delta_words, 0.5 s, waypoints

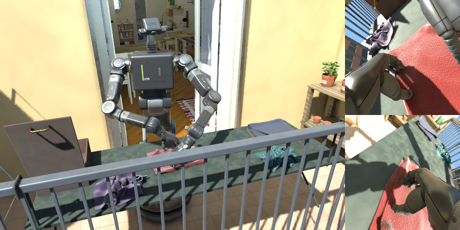R -50 847 1331, 0 100 0, 95 0 30, 61, tips 15 9 124, 21 84 125, 4 85 125, -13 85 121, -27 88 109. L -1 847 1172, 0 100 0, 95 0 30, 61, tips 15 -8 125, 21 -85 125, 4 -85 125, -12 -85 121, -28 -88 109. Base. Camera 1623, -2 42 91, 100 4 0

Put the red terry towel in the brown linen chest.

R down 8 near 1 open 1t500500500i500500500m500500500r500500500l500500500 L left 1 down 8 open 1t500500500i500500500m500500500r500499500l500500500 B500500500
